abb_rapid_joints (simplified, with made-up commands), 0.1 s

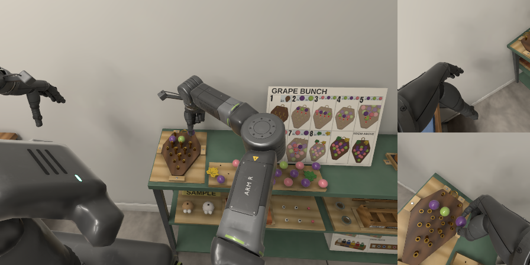R joints 110 19 -107 67 95 -71 45, 607 -89 105, -31 -2 -95, 95 5 -32, 13, tips 15 28 125, 15 68 125, 6 44 66, -10 41 59, -22 40 54. L joints -11 121 37 106 103 -66 36, 466 333 289, 0 0 -100, -100 0 0, 96, tips 15 12 123, 21 -106 124, 4 -106 125, -13 -107 122, -28 -104 102. Torso joints 241. Base. Camera -26 -205 714, 71 10 -70, 11 -99 -2
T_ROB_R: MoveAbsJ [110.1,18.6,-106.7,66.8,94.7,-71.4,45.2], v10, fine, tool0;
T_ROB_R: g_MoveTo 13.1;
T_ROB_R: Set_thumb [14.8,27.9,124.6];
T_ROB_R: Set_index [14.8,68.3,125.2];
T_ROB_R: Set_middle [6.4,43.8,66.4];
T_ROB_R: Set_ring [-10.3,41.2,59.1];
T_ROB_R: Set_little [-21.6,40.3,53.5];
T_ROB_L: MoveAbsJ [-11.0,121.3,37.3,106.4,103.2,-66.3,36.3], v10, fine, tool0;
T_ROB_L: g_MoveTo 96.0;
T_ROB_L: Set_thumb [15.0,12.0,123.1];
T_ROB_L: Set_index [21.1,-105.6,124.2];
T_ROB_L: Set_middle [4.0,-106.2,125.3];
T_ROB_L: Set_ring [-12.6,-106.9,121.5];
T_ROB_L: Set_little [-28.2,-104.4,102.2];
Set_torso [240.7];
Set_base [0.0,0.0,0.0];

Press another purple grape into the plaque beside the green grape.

T_ROB_R: MoveAbsJ [109.1,17.2,-106.6,64.8,94.1,-70.7,44.9], v100, fine, tool0;
T_ROB_R: g_MoveTo 0.0;
T_ROB_R: Set_thumb [14.9,35.4,122.5];
T_ROB_R: Set_index [15.3,61.9,124.1];
T_ROB_R: Set_middle [6.3,43.8,66.3];
T_ROB_R: Set_ring [-10.5,41.4,59.0];
T_ROB_R: Set_little [-21.2,40.3,53.3];
T_ROB_L: MoveAbsJ [-10.9,121.4,37.4,106.4,103.3,-66.3,36.4], v10, fine, tool0;
Set_base [0.1,0.0,0.0];
